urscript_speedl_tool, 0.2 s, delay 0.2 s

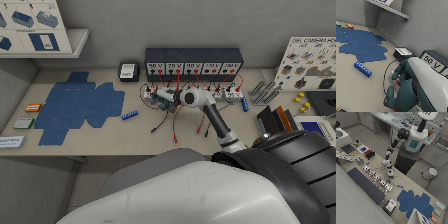R -53 591 375, -41 91 -2, -64 -27 72, 10, tips 17 29 106, 18 65 108, 7 44 74, -10 40 66, -21 39 60. Base. Head -20 60. Camera 713, 0 87 49, 100 0 0

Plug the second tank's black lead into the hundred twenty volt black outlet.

speedl(in_tool([0.019, -0.102, 0.175, 0.38, 0.27, 0.28]), a=5)
rq_move(228)
set_thumb([0.000, 0.000, 0.000])
set_index([0.000, 0.000, 0.000])
set_middle([0.000, 0.000, 0.000])
set_ring([0.000, 0.000, 0.000])
set_little([0.000, 0.000, 0.000])
set_base([0.000, 0.000, 0.00])
set_head([0.00, 0.00])
